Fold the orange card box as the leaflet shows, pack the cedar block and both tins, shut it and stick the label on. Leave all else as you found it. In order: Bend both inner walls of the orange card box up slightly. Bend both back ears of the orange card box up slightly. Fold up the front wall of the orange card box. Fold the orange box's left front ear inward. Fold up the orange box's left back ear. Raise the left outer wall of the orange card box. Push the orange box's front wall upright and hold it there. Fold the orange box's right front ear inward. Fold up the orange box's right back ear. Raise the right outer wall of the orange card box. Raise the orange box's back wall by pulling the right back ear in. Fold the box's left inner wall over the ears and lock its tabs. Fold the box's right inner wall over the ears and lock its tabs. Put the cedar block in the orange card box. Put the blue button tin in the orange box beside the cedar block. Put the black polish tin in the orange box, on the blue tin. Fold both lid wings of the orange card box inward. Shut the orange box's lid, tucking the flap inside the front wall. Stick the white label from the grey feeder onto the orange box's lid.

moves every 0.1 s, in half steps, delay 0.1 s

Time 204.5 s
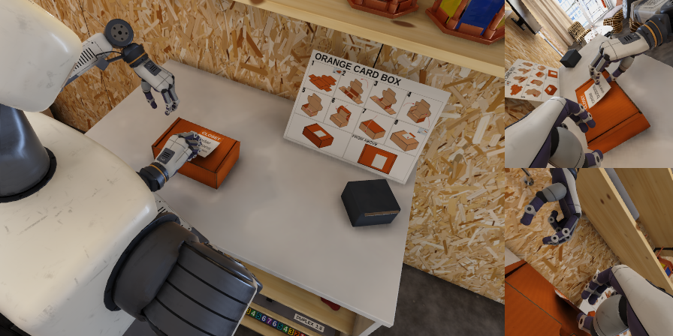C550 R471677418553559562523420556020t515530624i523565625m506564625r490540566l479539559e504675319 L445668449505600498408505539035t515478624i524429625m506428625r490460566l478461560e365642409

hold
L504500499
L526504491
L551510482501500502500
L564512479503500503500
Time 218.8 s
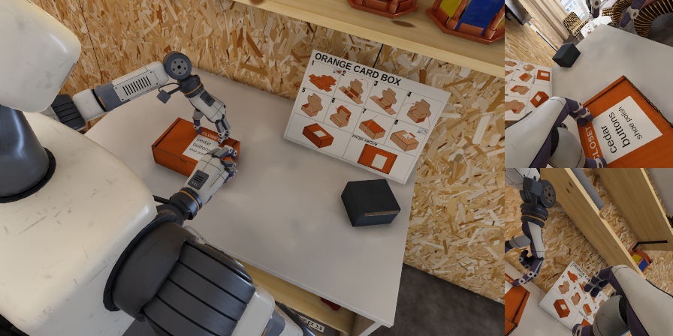C550 R496660388552559561523421556051t515514625i523580625m506579625r490540566l479539559e530673296 L481680437499600501408499539069t516493624i523410625m506408626r490460566l479461560e392649411

L470458502499498498500t499500500i501504500m501503500
L437462507498494494500t500497500i501508501m501510501
L411470511496492490500
L401474511496492490500
L401474511496490490500m500502500
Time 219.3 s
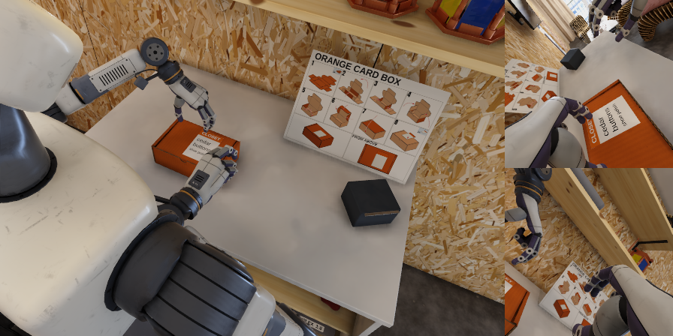C550 R496659388552559562523421556051t515514625i523580625m506579625r490540566l479539559e530673296 L467670439504600499406504535072t515496624i524410625m506409625r490460566l479461560e380647411

L403474510496490493500
L400476510496492493500
L401476511496492490500
L401476511496490490500
L401476511496490493500
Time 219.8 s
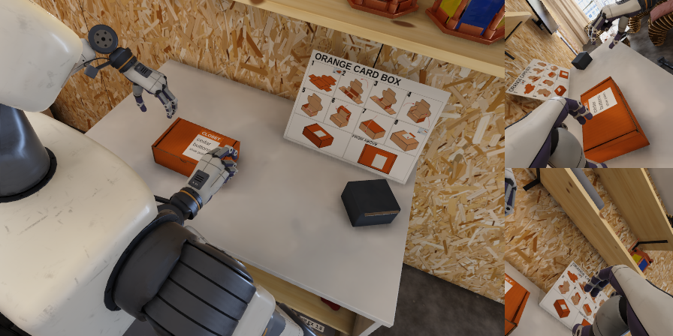C550 R496659388552559562524421556051t515514625i523580625m506579625r490540566l479539559e530673295 L441663442513599497404514526070t515496624i524411625m506411625r490460566l479461560e355642403

L424482507498494494500
L464490504
hold
L501502502498500501500
hold
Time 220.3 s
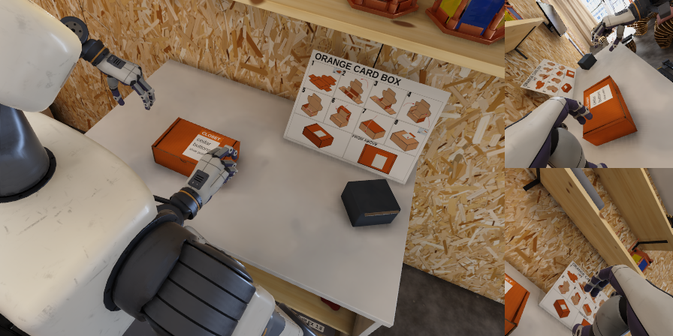C550 R496659388552559562524421556051t515514625i523580625m506579625r490540566l479539559e530673296 L428660443517598497404517522070t515496624i524411625m506411625r490460566l479461560e343637397

hold
hold
hold
hold
hold
